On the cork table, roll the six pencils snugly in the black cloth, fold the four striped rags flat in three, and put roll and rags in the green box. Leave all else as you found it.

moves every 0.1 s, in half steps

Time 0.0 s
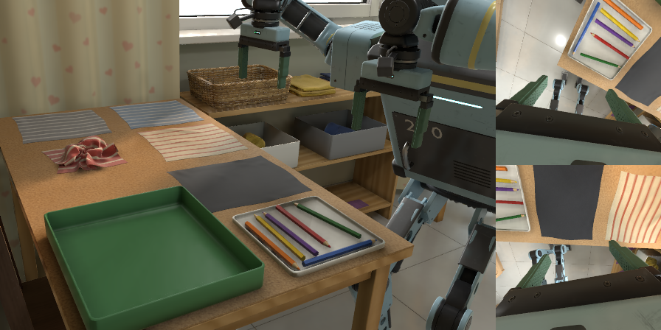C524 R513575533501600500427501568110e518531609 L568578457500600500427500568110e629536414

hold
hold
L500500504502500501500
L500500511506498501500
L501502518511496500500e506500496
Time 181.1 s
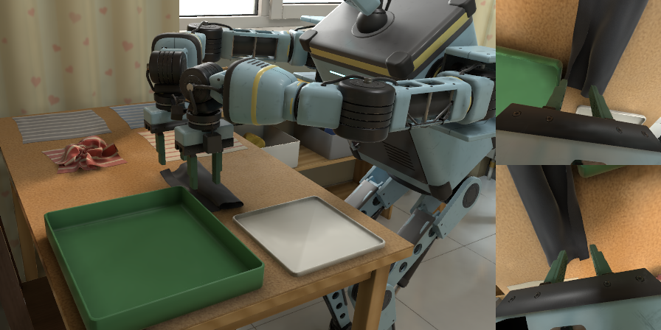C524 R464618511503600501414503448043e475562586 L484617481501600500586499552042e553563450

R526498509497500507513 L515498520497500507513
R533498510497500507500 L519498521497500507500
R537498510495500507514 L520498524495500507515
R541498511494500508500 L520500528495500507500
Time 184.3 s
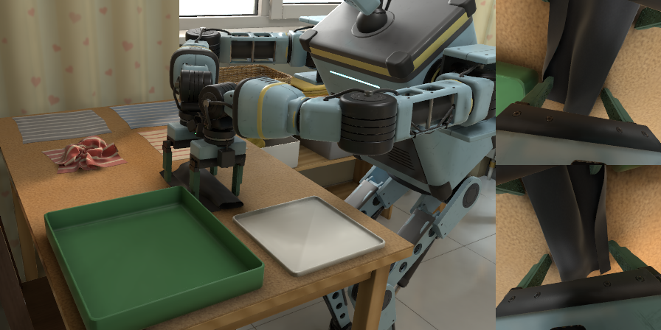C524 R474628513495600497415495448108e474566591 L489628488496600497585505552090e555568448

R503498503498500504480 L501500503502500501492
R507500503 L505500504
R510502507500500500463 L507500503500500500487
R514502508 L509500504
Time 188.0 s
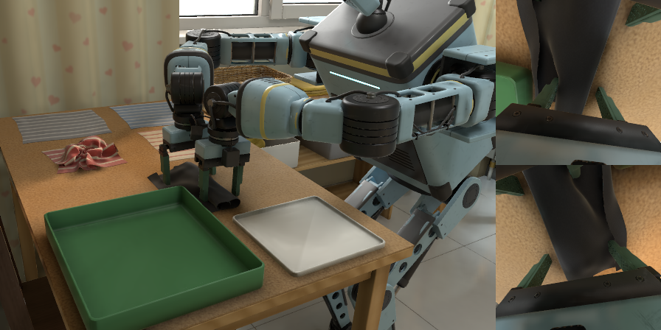C524 R473629512503600501415503448107e474567589 L491628489496600497586505552069e556569447

R500498500498500504500
R500496500495500507497 L498500499
R500496500494500508500
R500498500497500507500
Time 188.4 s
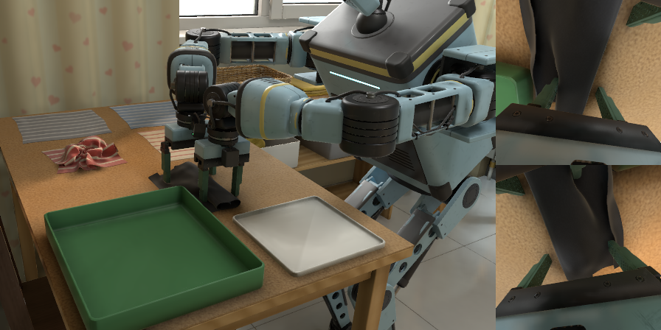C524 R473629513498600498415497448107e474566590 L491628489496600497585505552069e556569447

R502498501498500504500 L498500499
R503500503499500502500 L498500499500500500497
R507502505499500502497
R508502506499500502500
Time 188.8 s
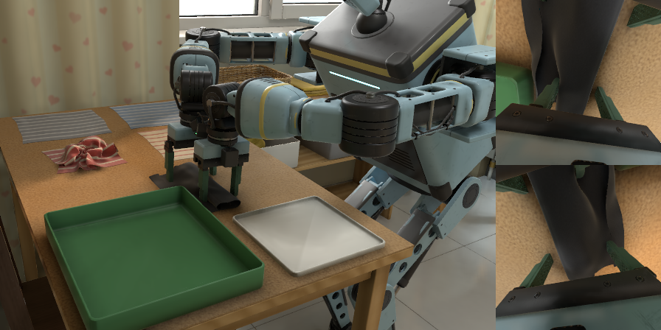C524 R474629513496600498415495448101e474566591 L491628489496600497586505552066e556569447

R509502504499500502497 L498500499501500498500
R505502502 L498500499501500498497e499494502
R502502501501500498497 L496500498e499494502
R500502500502500496500 L497500497500500500497e497496503
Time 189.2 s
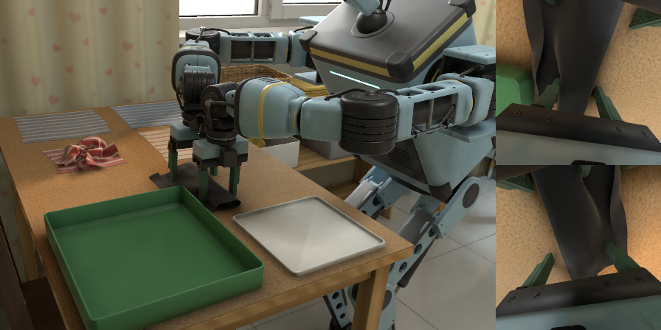C524 R475629514496600498415496448095e473566592 L490628489497600497586504552060e555568447

R498500499502500496497 L497502497
R496500498502500496500 L497500497500500500497
R498500499501500498497 L496498498
R498500499 L496498498501500498497
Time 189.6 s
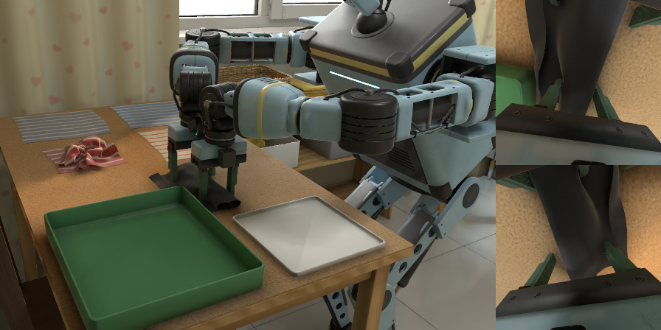C524 R475629514498600499415498448089e474567591 L490628488497600498586504552054e555568447

R498498499500500500497
L498498499500500500497
R498498499500500500497 L498498499
R498498499 L498498499500500500497
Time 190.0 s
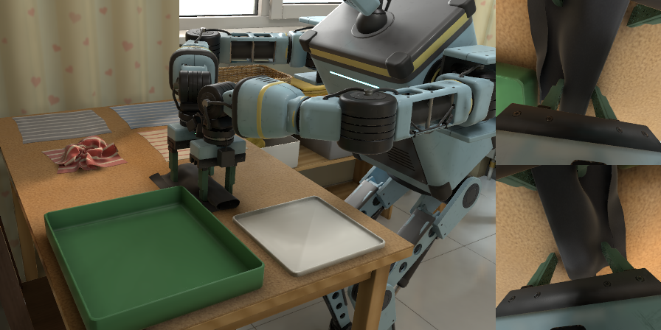C524 R475629513498600499415498448083e474566591 L489628488498600498586503552051e555568448

R498498499501500498497 L498498499
R499498497 L496498498501500498497
R497498497501500498497 L496498498
R498498499503500499500 L498498499501500498497
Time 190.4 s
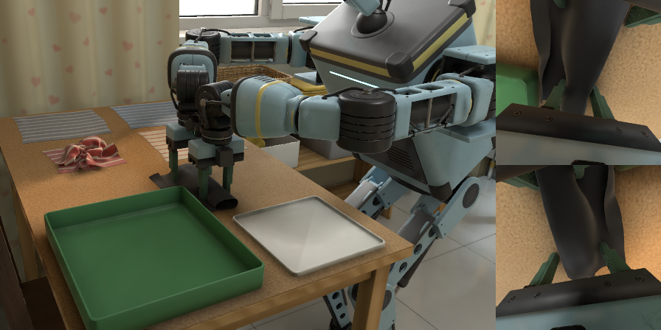C524 R474628513499600499414499448077e474566591 L489628488499600498586502552043e554568448

R498498499503500499497
R498498499501500498500 L498498499501500498497
R500498500501500498497
L500500500500500500497
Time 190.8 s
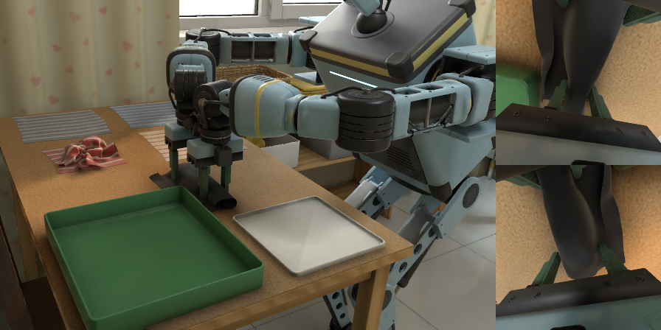C524 R474628513500600500414501448071e474566590 L488627488500600499586501552040e554568449

R500500500500500500497
L500500500500500500497
R500500500500500500497 L500500500
L500500500500500500497
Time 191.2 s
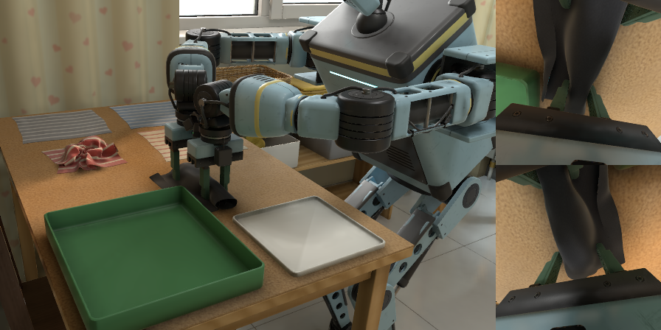C524 R474628513501600501414501448065e474566590 L488627488500600499586501552033e554568449

R501500498500500500497
hold
R500500500500500500497
R499502502500500500490
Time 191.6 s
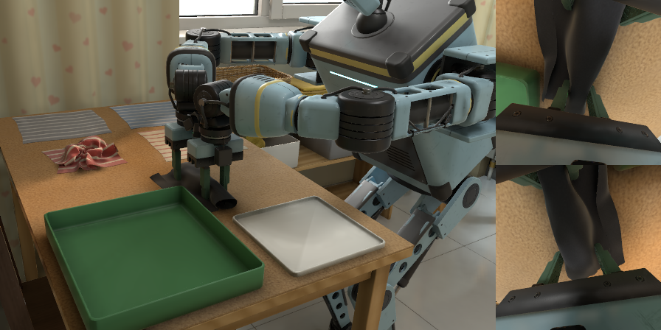C524 R474628513500600501414501448053e474566590 L488627488500600499586501552033e554568449

R501504503500500500490
R502506501500500500490
hold
R502502501500500500510
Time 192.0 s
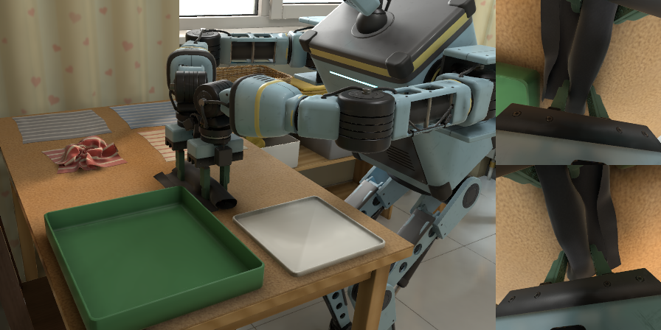C524 R474629513500600501414501448042e474567590 L488627488500600499586501552033e554568449

R502502501500500500504
R500502500
R498500499
hold
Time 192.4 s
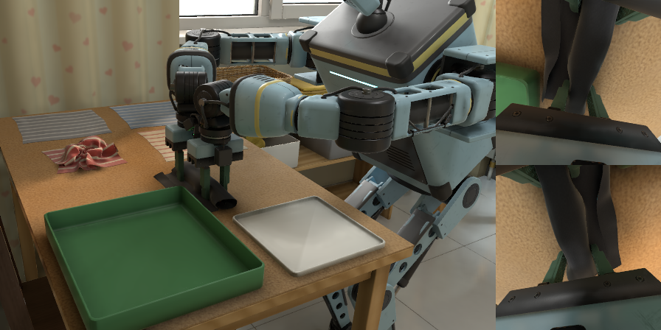C524 R474629513500600501414501448046e474567590 L488627488500600499586501552033e554568449

hold
R500500500500500500493
hold
R498500499
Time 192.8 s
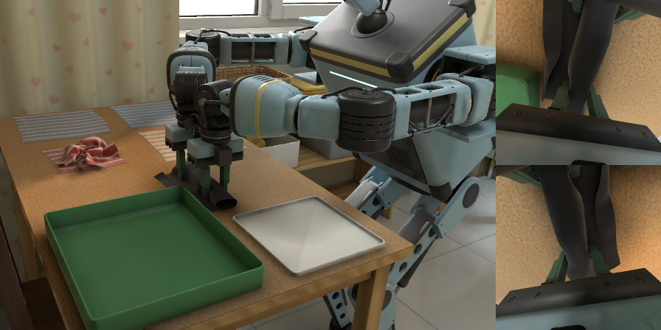C524 R474629513500600501414501448040e474567590 L488627488500600499586501552033e554568449

hold
hold
R500500500500500500496
hold
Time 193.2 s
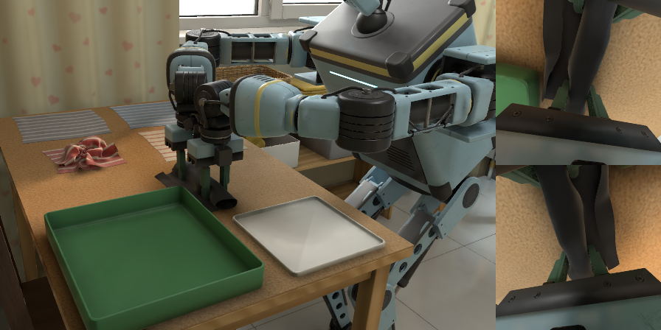C524 R474629513500600501414501448036e474567590 L488627488499600499586501552033e554568449

R500500500500500500497
R500498500
R500498500498500499497
hold
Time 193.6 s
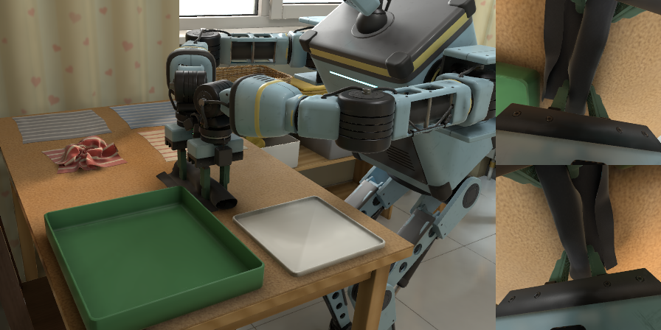C524 R474629513501600500415501448032e474567590 L488627488499600499586501552032e554568449

R500498500500500500500
L500502500500500500497
L500502500500500500509
hold
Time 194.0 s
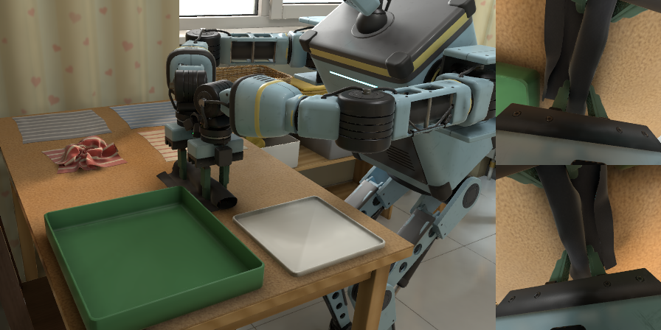C524 R474628513501600500415501448031e474567590 L488627488499600499586501552031e554568449

hold
L500500500500500500497
L500500500500500500509
hold
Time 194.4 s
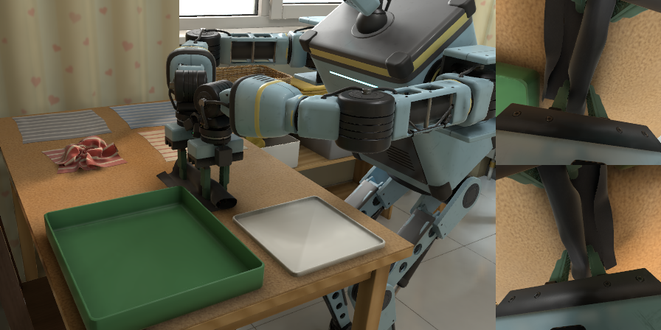C524 R474628513501600500415501448031e474567590 L488627488500600499586501552030e554568449

hold
hold
hold
hold
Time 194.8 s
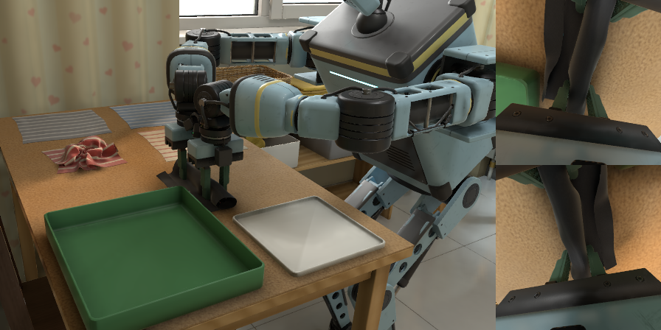C524 R474628513501600500415501448031e474567590 L488627488499600499586501552031e554568449

R500500500500500500497 L500500500500500500497
R500500500500500500497 L500500500500500500497
R500500500500500500497 L500500500500500500497
L500500500500500500497
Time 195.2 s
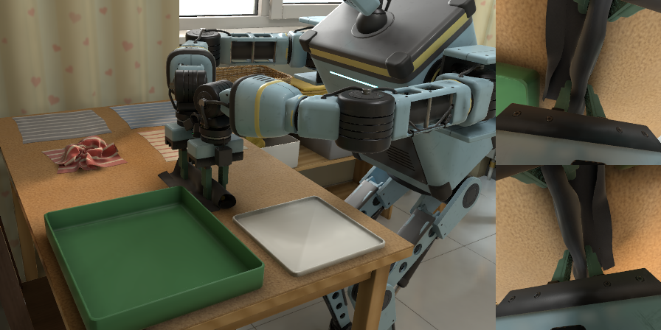C524 R474628513501600500415501448025e474567590 L488627488499600499586501552025e554568449

R500500500500500500497 L500500500500500500497
hold
R500502500500500500497 L500500500500500500497
hold
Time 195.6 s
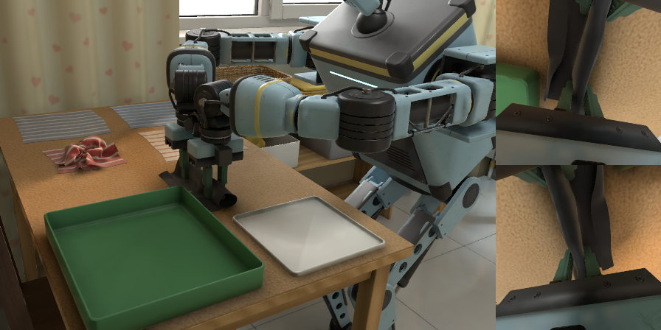C524 R474628513501600500415501448022e474567590 L488627488499600499586501552021e554568449

hold
hold
hold
hold
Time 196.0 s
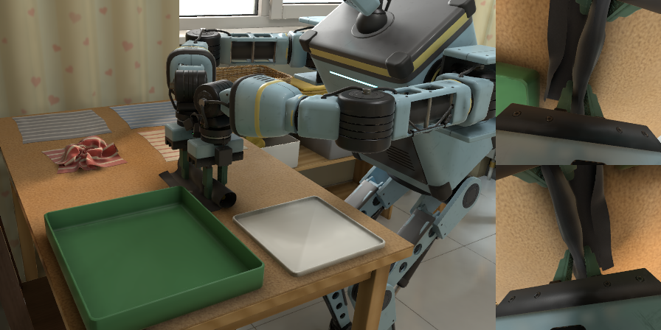C524 R474628513501600500415501448022e474567590 L488627488499600499586501552021e554568449

hold
hold
hold
hold
hold
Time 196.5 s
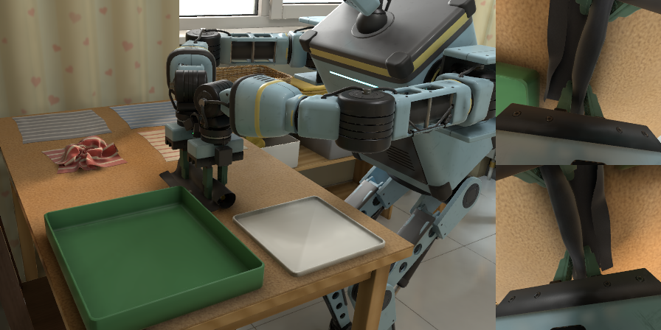C524 R474628513501600500415501448021e474567590 L488627488499600499586501552021e554568449

hold
hold
hold
hold
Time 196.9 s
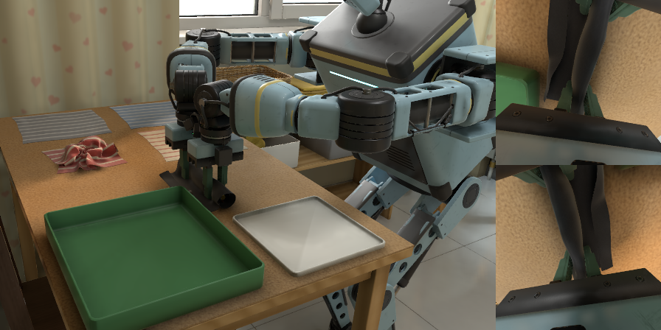C524 R474628513501600500415501448021e474567590 L488627488499600499586501552021e554568449

hold
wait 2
R500500500500500500497 L500502500500500500497
R500500500500500500496 L500502500500500500496
R498502499500500500508 L500502500500500500508
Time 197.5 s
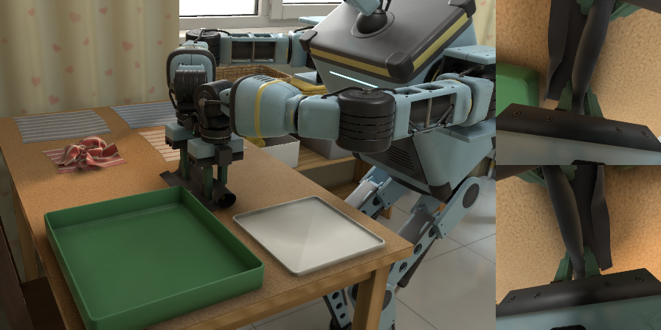C524 R474628513501600500415501448020e474567590 L488627488499600499585501552020e554568449

R498502499
hold
hold
hold
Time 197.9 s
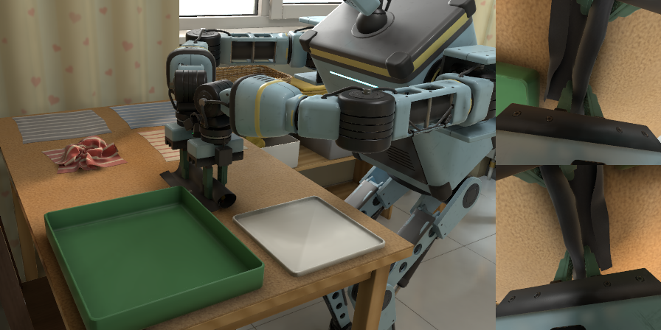C524 R474628513501600500415501448020e474567590 L488627488499600499585501552020e554568449

hold
hold
hold
hold
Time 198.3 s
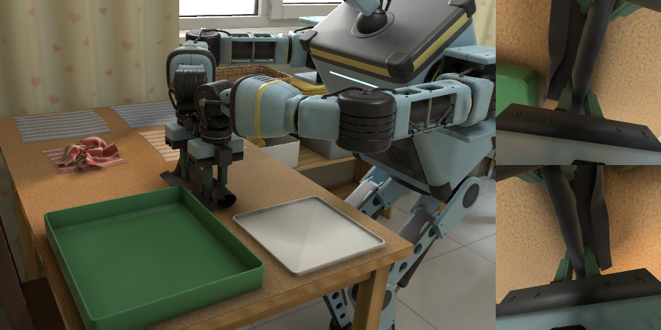C524 R474628513501600500415501448020e474567590 L488627488499600499585501552020e554568449

hold
hold
hold
hold
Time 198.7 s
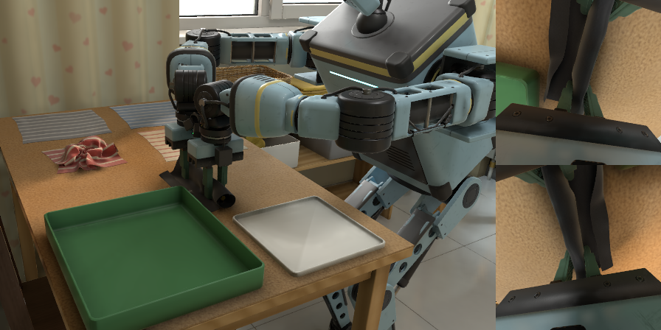C524 R474628513501600500415501448020e474567590 L488627488499600499585501552020e554568449

hold
hold
hold
hold
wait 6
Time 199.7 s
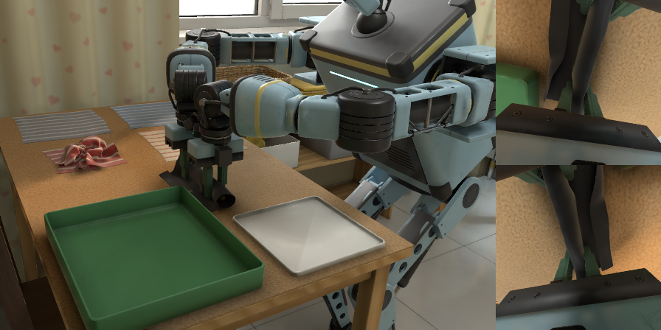C524 R474628513501600500415501448020e474567590 L488627488499600499585501552020e554568449

hold
hold
hold
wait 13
L500500500
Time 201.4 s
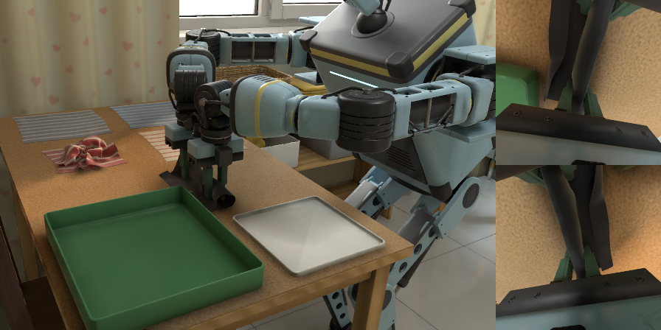C524 R474628513501600500415501448020e474567590 L488627488499600499585501552020e554568449

R500498500 L500496500
R500494500 L500492500
R500490500 L500490500
R502488501 L502490501
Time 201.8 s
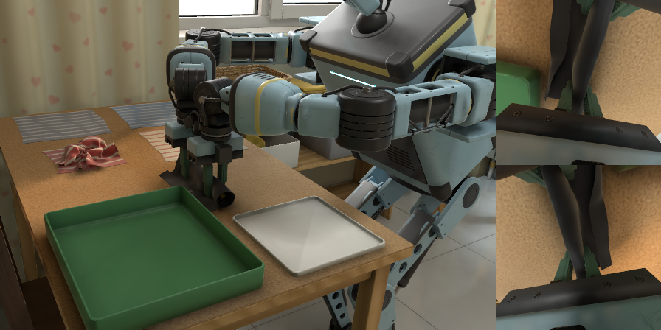C524 R474627513501600500415501448020e474566590 L488626488499600499585501552020e554567449

R501488503499500502500 L502488501
R501486503 L502488501
R501486503498500505500 L502488501498500504500
R504486502493500510500 L504486502494500508500
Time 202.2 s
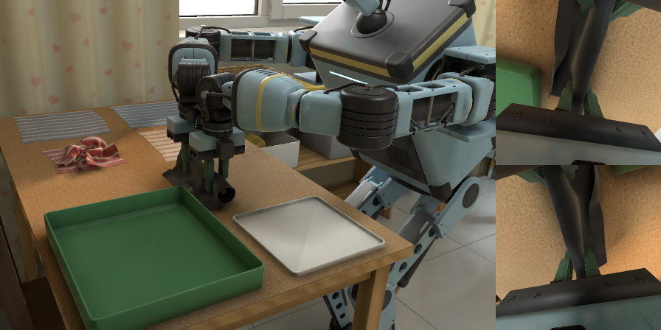C524 R474624513498600498415497448020e474565591 L489623488497600498585504552020e555566448

R505484502491500516500 L505484502492500514500
R505484504488500519500 L505484502488500519500
R505486502487500520500 L505486502486500522500
R503488503485502524500 L505488502485500524500
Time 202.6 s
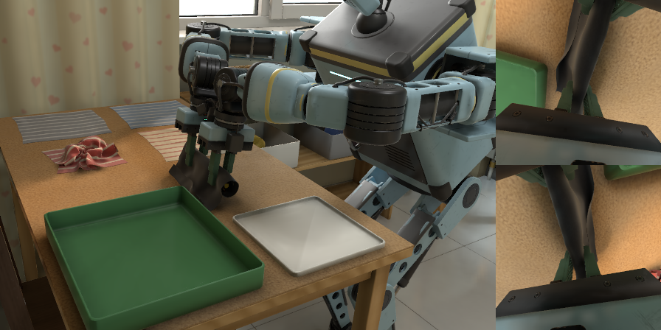C524 R476621514486599491416483449020e473563596 L490620489485598490584518551020e557563445

R504490502484502526500 L504490502485502524500
R503492503486500527500e499488517 L504494502484502526500e508482492
R503494503485500529500e499488517 L504496502484500528500
R503496503482500531500 L505496502481500529500
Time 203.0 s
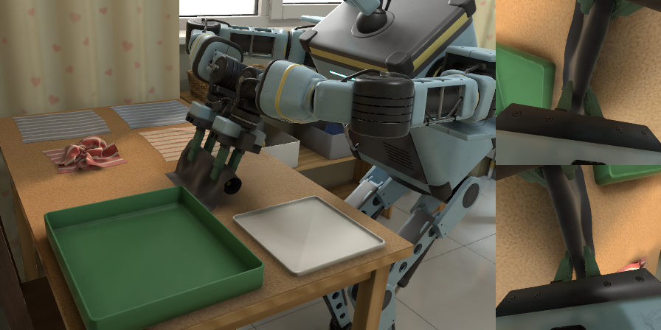C524 R476619515464590478423457453020e473561600 L491618489463590477577543546020e559559443

R505496504480500531500 L505496502480500531500
R505496504480502531500 L504496502482500531500
R504496502482502531500 L502496501482500531500
R502498501483500530500 L503496499481500529500
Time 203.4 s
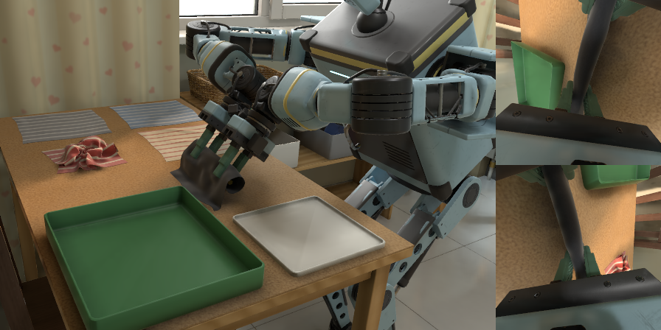C524 R477619515444576466435435461020e473563601 L492618490444575465564566539020e559559443

R502498501484500528500 L504496502484502528500
R501498503484500526500 L503496503484502526500
R501498503487500525500e500508491 L504498502485500524500
R502498501488500523500 L502498501486500522500
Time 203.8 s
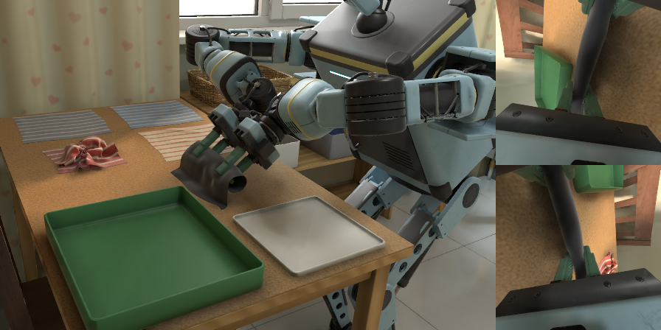C524 R478618515431559458449420469020e473566600 L492617490431559458550581530020e557560445

R502496501487500520500 L502498501487500520500e489504515
R502496501487500520500 L502496501487500520500
R502498501489502521500 L502498501489500521500
R502500501489502519500 L502500501490500518500
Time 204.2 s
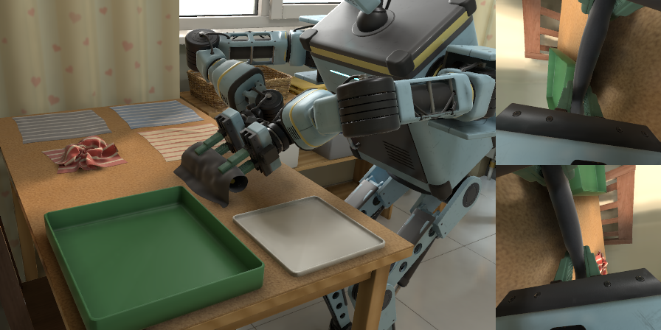C524 R478618516423544454462410477020e473569598 L493617490423543453537590522020e555562448

R500498500493500512500 L500498500493500510500
hold
hold
L500502500500500500500
hold
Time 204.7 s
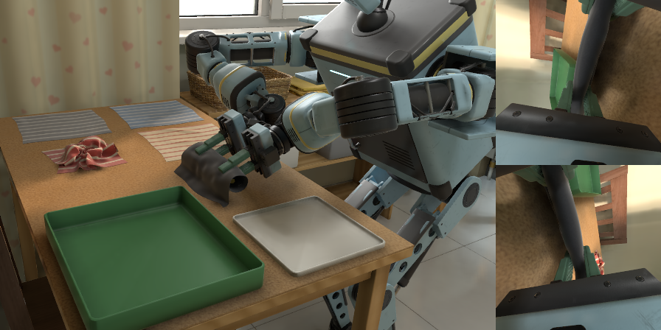C524 R478617516422540452466408479020e473571597 L493616490422540452534592520020e554563449

R500500500501500498500 L500498500
R504492502503500493500 L504490502503500493500
R508482506507500488500 L508482506507500488500
R512478507508500486500 L512480507508500486500e506476492
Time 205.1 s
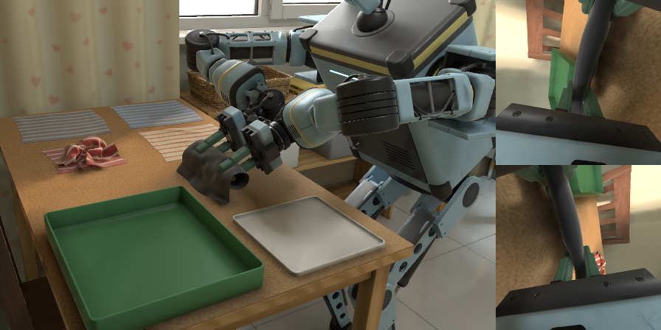C524 R479616516424545454461411476020e473569598 L493614491424545453539590522020e555561448

R512482507507500488500e497478507 L512482507507500488500
R512488507507500488500 L512488507507500488500
R512490507507500488500 L512490507507500488500
R516498509508500486500 L516498509508500486500
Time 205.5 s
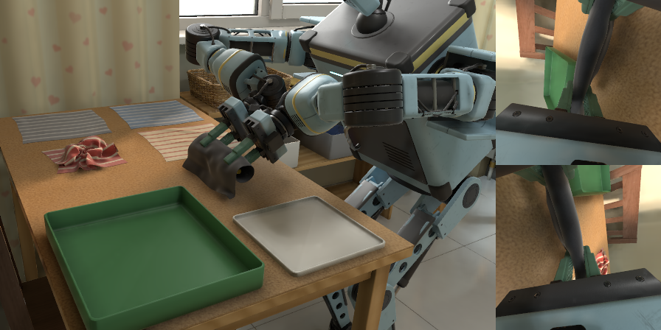C524 R482613518429555457453416471020e473565600 L496612493428554456547584527020e556557447

R518498510507500488500 L518498510508500486500
R519500511507500488500 L519500511508500486500
R519500511507500488500 L519502511507500488500
R516502509505500489500 L516502509506500492500
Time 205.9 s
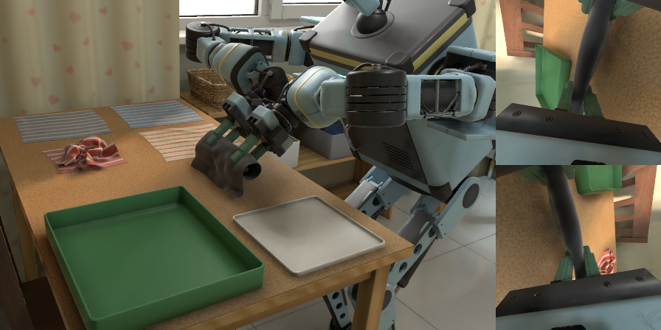C524 R486612520434564460445423467020e473563600 L500611495434563460555577532020e557557446

R510502507503500493500 L510502507503500493500
R502504501 L502504501502500496500
R493506497499500502500 L493506495499500502500
R486510492498500505500 L486510492498500505500
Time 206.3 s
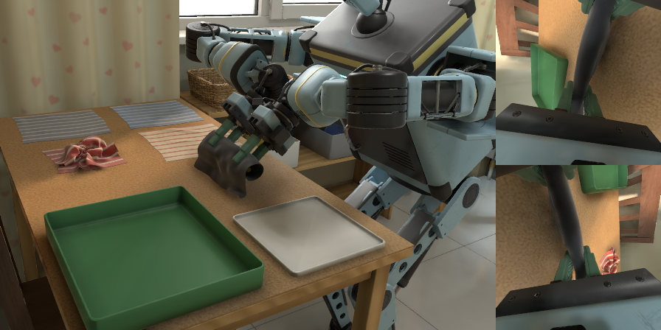C524 R486613521436566461443425466020e473564601 L501612495436565461556576533020e557558446

R482512490497500507500 L482512490495500507500
R481514489495500507500 L483514488495500507500
R481512488495500507500 L483512488498500505500
R481510489498500505500 L482512490498500505500
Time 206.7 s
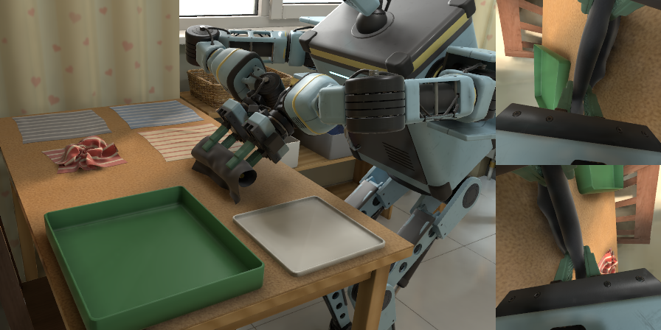C524 R482616518433562459447421468020e473566600 L497615493433561459553579531020e557560446

R482510490498500504500e502502496 L482510490496500505500
R484510491497500503500e501500498 L482510490497500503500
R484508491496500505500 L482510490498500504500
R482508490 L485510489498500504500
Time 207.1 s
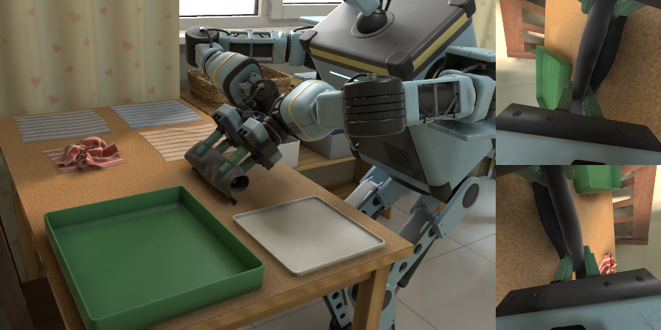C524 R479618516431559458449419469020e473567600 L494617491431559458551581529020e556561446

R483508488498500504500 L485508489498500504500
R484508491 L484508491
R484510491 L484510491499500502500
R484510491 L486510492
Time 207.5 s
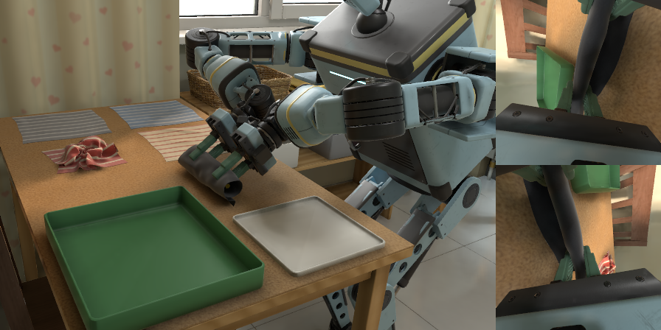C524 R475620514430557457451418470020e473568600 L490619488430557457549582529020e557563445

R486510492 L486510492e499500502
R488510493 L486510492e499500502
R488510493 L486510492e500504500
R488510493 L488510493e497504503
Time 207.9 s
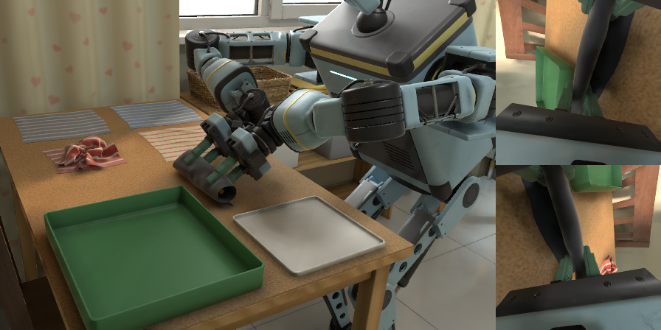C524 R472623512430557457451418470020e473569600 L487622487429556457549583529020e557563446

R488508493 L488510493e497504503
R488510493 L490510493
R488508493 L490508493
hold
